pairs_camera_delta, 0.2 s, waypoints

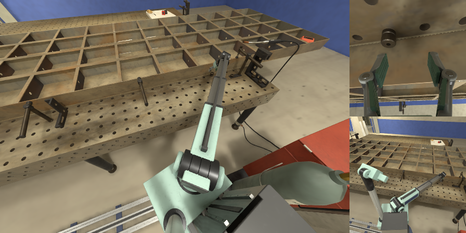R 392 -475 1192, -10 9 99, -98 14 -11, 60. Base. Camera 823, 0 -58 -81

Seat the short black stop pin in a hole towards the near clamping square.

position x=+40 y=-17 z=+52 rotation rx=+0.5 ry=+0.1 rz=-0.7 | base forward=+0 left=+0 turn_left=+0.0
